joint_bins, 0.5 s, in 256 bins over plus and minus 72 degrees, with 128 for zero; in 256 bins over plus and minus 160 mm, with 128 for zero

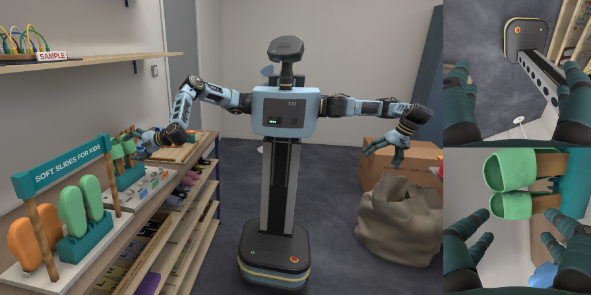R joints -55 139 25 77 -116 95 125, 517 -579 215, -10 -94 -33, 8 33 -94, 68, tips 19 -42 131, 19 42 131, -19 42 131, -19 -42 131. L joints 102 118 -93 123 -68 105 -78, 242 413 138, -13 -37 -92, 6 -93 36, 112, tips 19 66 131, 19 -66 131, -19 -66 131, -19 66 131. Torso joints 655. Base. Camera 1381 16 594, -90 -23 -37, -24 97 -2

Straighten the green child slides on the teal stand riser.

127 127 127 126 128 126 127 155 128 128 128 128 128 128 128 128 128 128 128 128 128 128 128 128 128 128 128 255 128 128 128 128 128 128 128 128 128 128 128 128 128 128 128 128
